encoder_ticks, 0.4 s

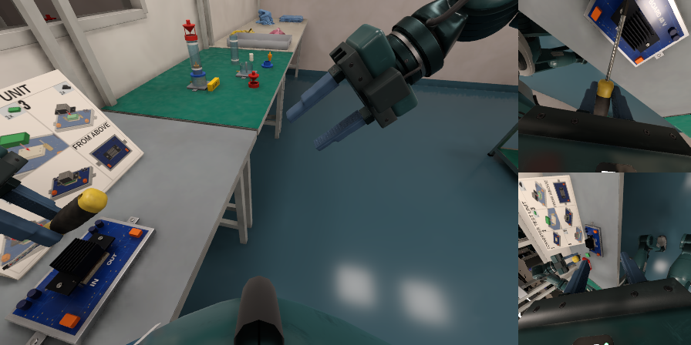R joints 143 49 -126 115 -25 50 41, 379 -73 1086, 0 71 -71, -1 -71 -71, 56. L joints 74 99 -53 134 -55 85 -35, 273 283 994, 4 -44 -90, 96 25 -8, 26. Torso joints 313. Base. Head 0 43. Camera 112 0 1247, 73 0 -68, 0 -100 0
3676,2606,613,3361,1769,2618,2509,56,2887,3171,1441,3573,1424,3012,1649,26,313,0,0,2048,2048,2537

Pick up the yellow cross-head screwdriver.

3674,2606,612,3362,1768,2617,2508,56,2924,2919,1416,3567,1334,2951,1813,0,314,0,0,2048,2048,2537
